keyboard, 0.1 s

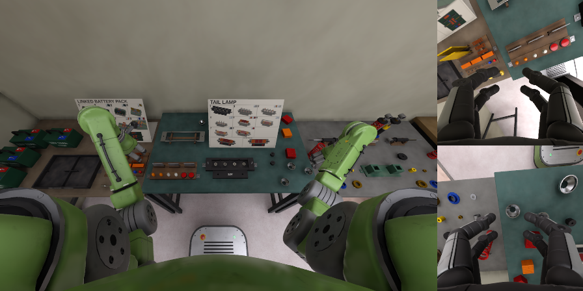R 519 697 339, -1 100 -1, -100 -1 4, 48, tips 18 -32 147, 18 32 146, -18 32 146, -18 -32 146. L -366 572 330, -7 99 14, 90 12 -42, 40, tips 18 28 146, 18 -28 146, -18 -28 146, -18 28 146. Base. Head 0 57. Camera 821, 0 84 54, 100 0 0

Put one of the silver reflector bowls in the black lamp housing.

R> d1 f6 w2 q1
